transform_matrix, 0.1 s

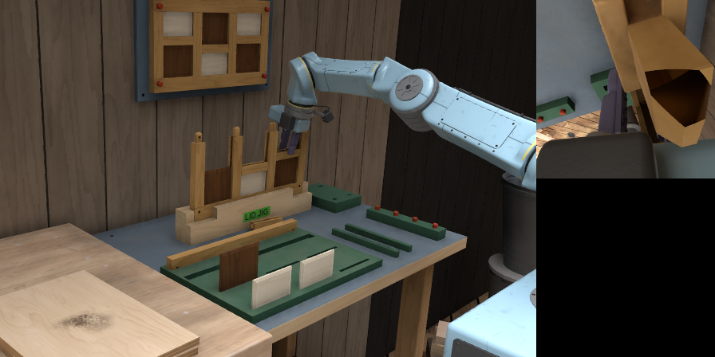R 814 -118 158, 21 0 -98, 98 0 21, 17. Base. Camera -202 987 511, 67 -68 -28, -70 -71 5
matrix: -0.003 0.977 0.214 0.814 1.000 0.003 0.002 -0.118 0.001 0.214 -0.977 0.158; gripper: 0.017
base: 0.000 0.000 0.000

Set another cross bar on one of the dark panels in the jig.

matrix: -0.003 0.977 0.213 0.814 1.000 0.002 0.001 -0.118 0.001 0.213 -0.977 0.158; gripper: 0.000
